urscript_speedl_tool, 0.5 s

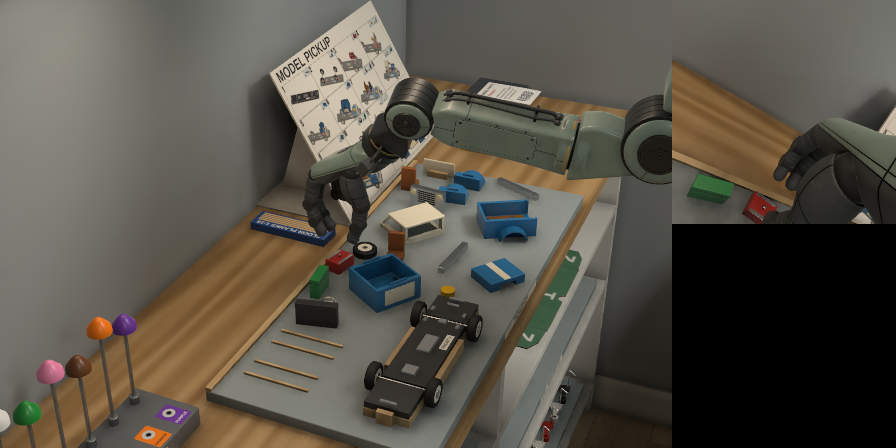R -9 846 1459, 0 100 0, -79 0 62, 35, tips 19 29 149, 30 83 150, 8 83 150, -14 48 80. Camera 937, -1 50 87, 100 2 0

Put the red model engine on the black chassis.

speedl(in_tool([-0.001, 0.001, 0.054, -0.01, 0.00, 0.01]), a=5)
rq_move(177)
set_thumb([0.000, 0.000, 0.000])
set_index([0.000, 0.000, 0.000])
set_middle([0.000, 0.000, 0.000])
set_ring([0.000, 0.000, 0.000])
